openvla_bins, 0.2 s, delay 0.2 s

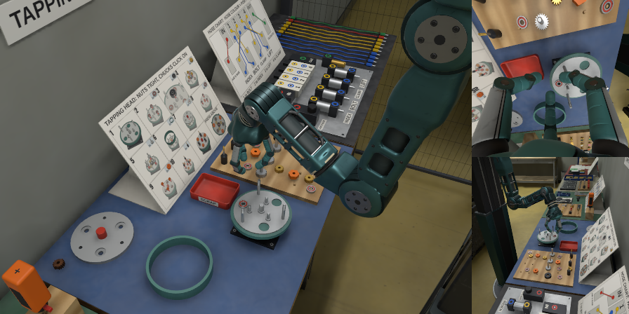R 31 15 1036, 1 74 68, 40 62 -68, 35, tips 0 -26 152, 22 13 152, -22 13 152. Base. Camera 846, -1 -73 -68

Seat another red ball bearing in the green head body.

134 107 159 128 133 134 60 128 128 128 128 128 128 128 128 128 128 128 128
